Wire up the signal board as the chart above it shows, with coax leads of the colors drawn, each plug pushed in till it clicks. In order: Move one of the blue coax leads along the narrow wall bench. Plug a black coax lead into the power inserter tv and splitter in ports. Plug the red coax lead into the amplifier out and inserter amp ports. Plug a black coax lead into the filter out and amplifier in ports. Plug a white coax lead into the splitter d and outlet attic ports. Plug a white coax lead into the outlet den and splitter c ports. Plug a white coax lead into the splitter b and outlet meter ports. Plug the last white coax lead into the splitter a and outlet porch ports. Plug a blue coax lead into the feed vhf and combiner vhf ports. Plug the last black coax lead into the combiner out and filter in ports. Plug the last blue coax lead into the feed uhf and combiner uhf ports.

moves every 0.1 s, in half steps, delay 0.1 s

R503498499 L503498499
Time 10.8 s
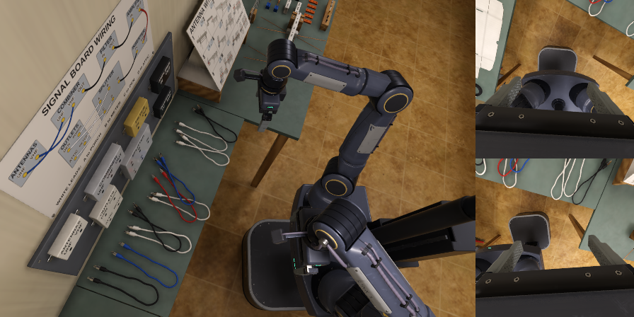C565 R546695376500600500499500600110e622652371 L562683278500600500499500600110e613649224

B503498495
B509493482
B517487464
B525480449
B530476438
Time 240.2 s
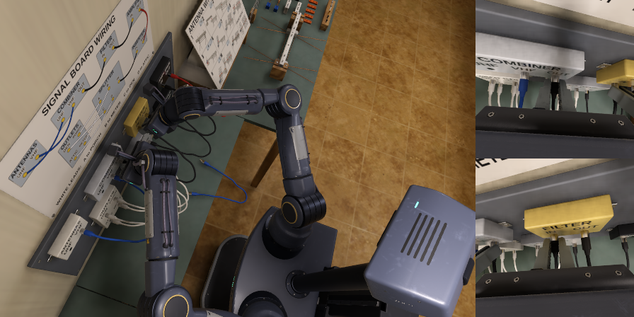C565 R459719368440580506532517593012e565695388 L449719340448579532532483593012e488685244

R501498498500500500500 L502500496501500498500
R502498496 L504498497
hold
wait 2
R502498496500500500512 L504498497500500500512
hold
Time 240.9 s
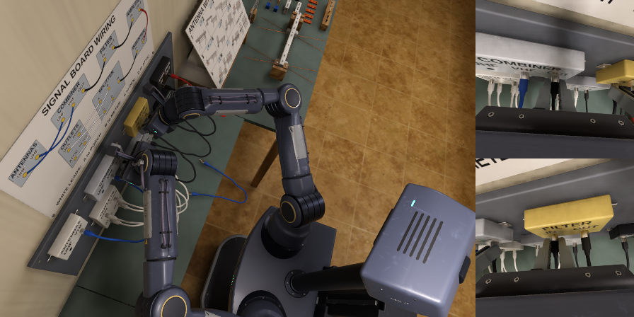C565 R459719368440580506532517593012e565695388 L449719340449580532532483593012e488685244

hold
hold
L502498496
hold
R505492498 L503494495e496506500
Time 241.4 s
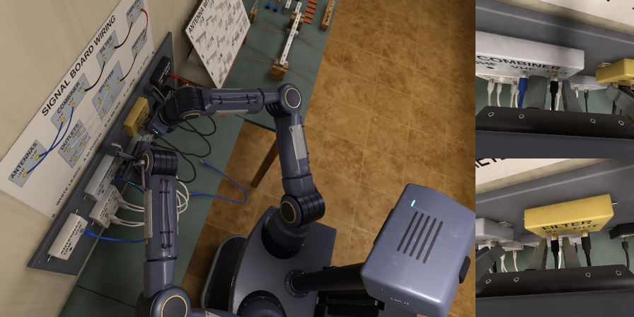C565 R459719368440580506532518593024e565695388 L449719340449580532532483593024e488685244

R512482497 L511482490
R519474493 L517474484498500499500
R523470489503500499500 L519470478
R518472477511500496500 L514472467490500502500
R508476460520500492500 L505478447480500506500
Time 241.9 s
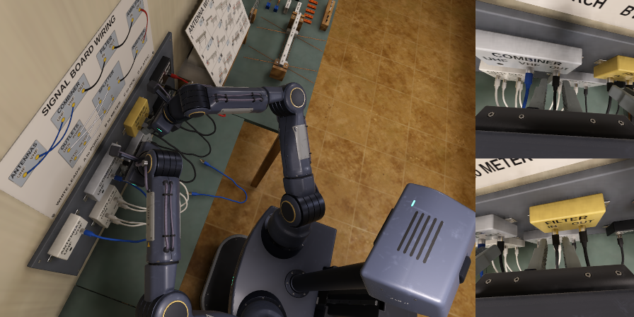C565 R463713366441580508532514594024e568690386 L453713335448580529532486594024e489682241

R502482445520500490500e464468469 L498482435480500506500
R497484441517500493500 L493486432484500506500
R497488452511500496500 L494490444488500503500
R500490467 L498492459e496496476
R502494481 L500494478
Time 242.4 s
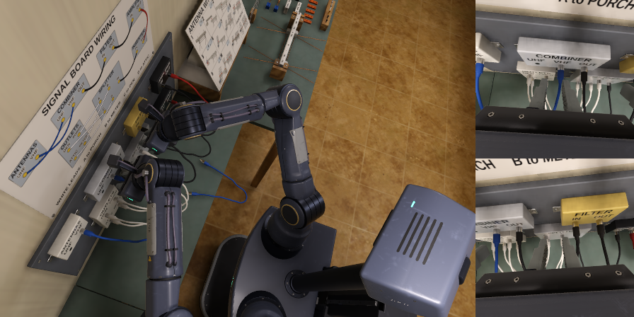C565 R462710354445582518533500595024e561683379 L451710321446582519533500595024e491677233

hold
R500498496 L502498496
hold
hold
B496499500
B484497500
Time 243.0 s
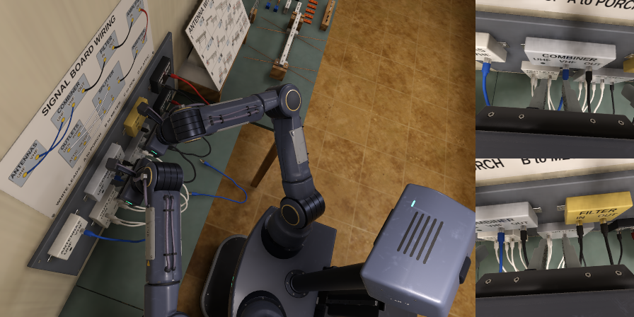C565 R462710353445582518533501595024e560683379 L451710320446582519532500595024e490677232

B469493500
B458491499
B456490499
R500500500 B463492500
R494502499501500498500 B476495500
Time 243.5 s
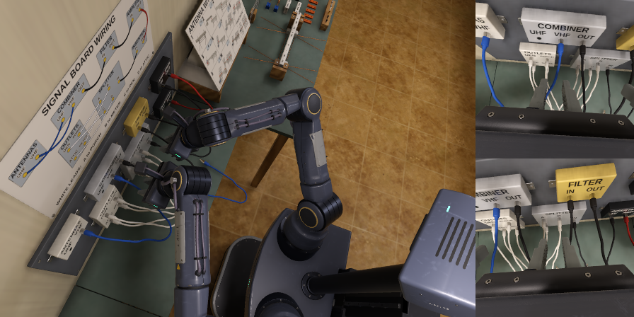C565 R482709351445582518533501594024e581683376 L471709318445582519533500595024e511677230

hold
hold
hold
hold
R508496497
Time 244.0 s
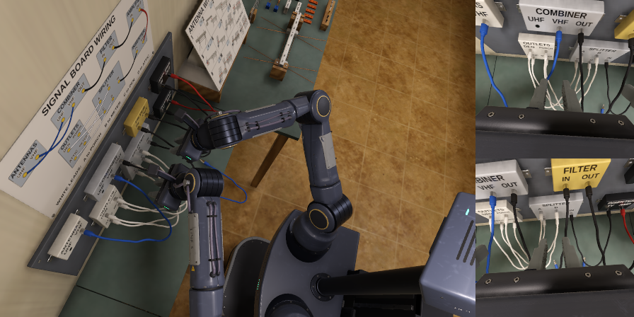C565 R484710351446582519533500594024e583683376 L473710317446582518532500595024e513677230

hold
hold
hold
R512508499500500500497 L509508500500498500497
R523520502499502502500 L521522501500498500497
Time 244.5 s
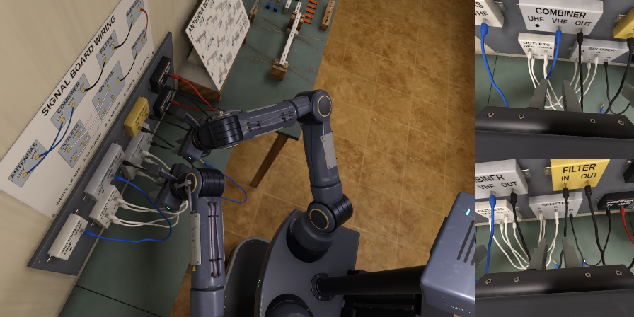C565 R485710351446582519533500594024e584683376 L474710317446582519532500595024e513677230

R540532504497504501500 L537536502500496500500
R556544505496504500500 L548546501500494500500
R569556504495506502500e565514527 L558558504500492500500
R576568508495506502500e571522528 L564570504500490500500e496512518
R575576510495506502500e570526525 L565580509500490500500e493518528
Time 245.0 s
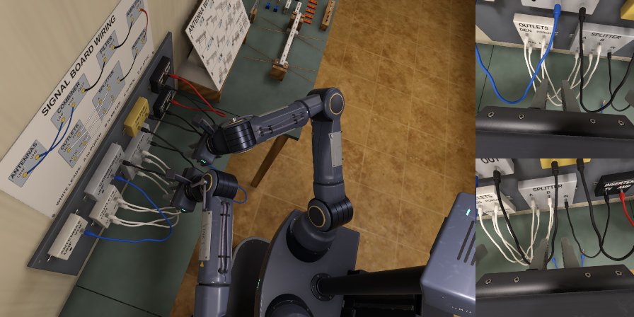C565 R496720352445582518536503593021e595684380 L483720318445582516528500596021e513677231

R570580511495506502500e567530523 L559582511501492498500e494520535
R566586516495508502500e565534522 L555588515501492498500e494524544
R561590521495508502500e561540521 L551592518500490500500e496530554
R552590525495506502500e555546520 L544594524500490500500e497538561
R546590529495506502500e549550517 L538594527500490500500e498544564
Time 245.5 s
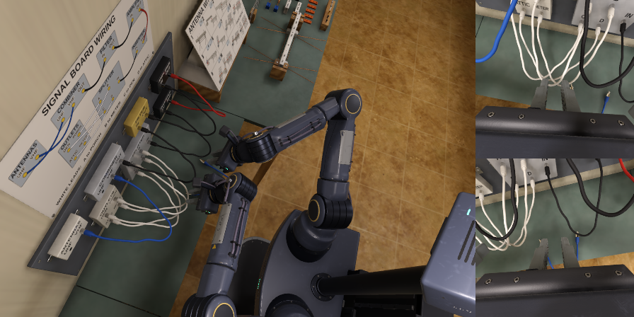C565 R514742357445581518542508590021e613692387 L499744323443582511519500598021e512683241

R539594534495508502500e547556518 L534598532501490498500e501550567
R533590538495506502500e541558515 L525592536500490500500e505554567
R527590542495506502500e538564514 L516592541500492500500e507560568
R519584544495506502500e532566511 L508588544502492501500e511562565
R511572541496506503500 L501576540503492499500
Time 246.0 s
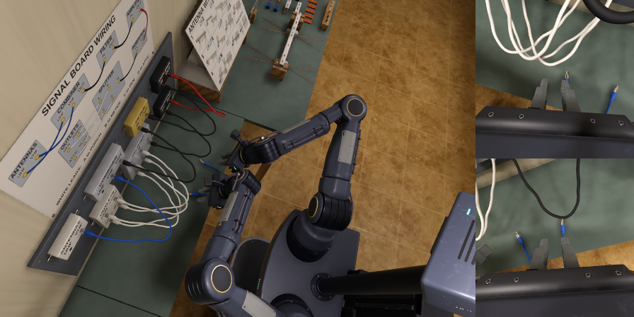C565 R524769368444581517547515587021e627711392 L506771333443582505510501600021e513700263

R507556537496506503500 L494560535501494498500
R506538525 L491538522500496500500
R504522515500502500500 L494524513
R502510505500502500500 L496510505
R502502501
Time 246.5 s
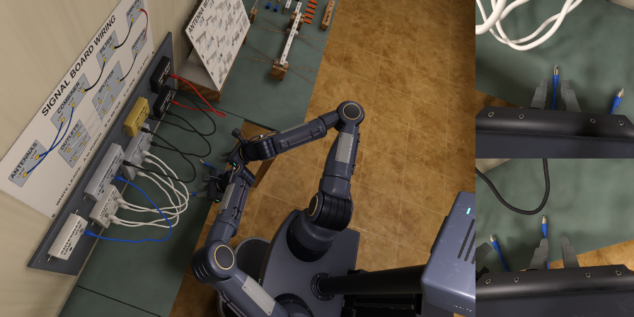C565 R525781375443581517550517585021e630718392 L505784340443582503505500600021e516707269

hold
hold
L494508499
L485520499
L479534499500498500500
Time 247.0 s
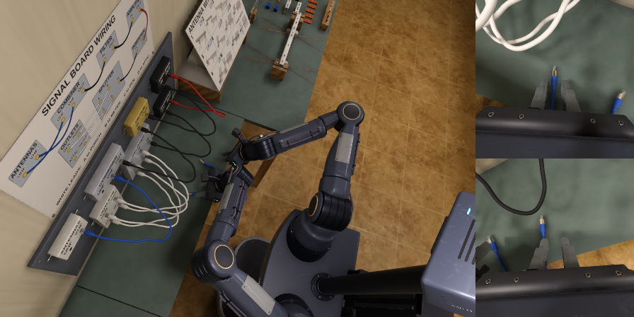C565 R525781376444581517550517585021e630718392 L503786341443582503505500600021e515708270

L476538499
L483532498e493528501
L490520497
L499510497
hold
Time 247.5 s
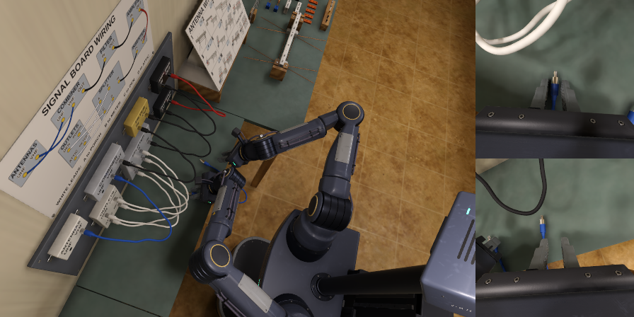C565 R525781376444581517550517585021e630718392 L499794341443582502504500600021e514713270

hold
hold
L501498498502500501479
hold
hold
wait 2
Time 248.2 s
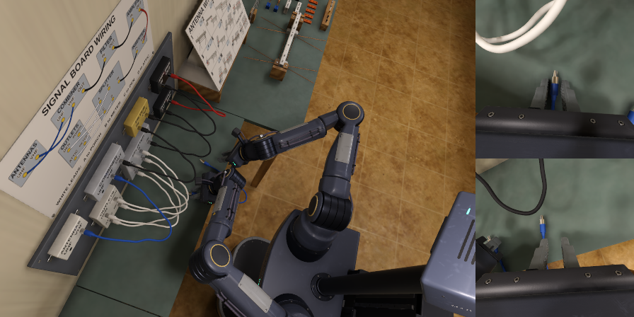C565 R525781376444581517550517585021e630718392 L499794341442582503504500600019e514714270

hold
hold
hold
L501484498
L501472498
L502462496503500499500
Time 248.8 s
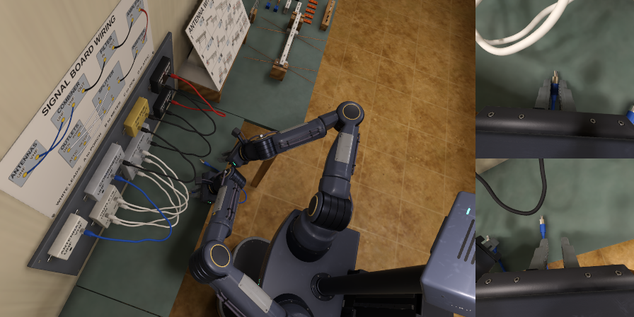C565 R525781376444581517550517585021e630718392 L499791341442582503504500600013e514712270

R500498496 L503462493507502499500
R492502489503502499500 L503470488514502498500
R485508481506506496500 L505486485519502498500
R479512474510510494500 L505494480523502498500
R479512474513514491500 L506498478525504499500e472492453
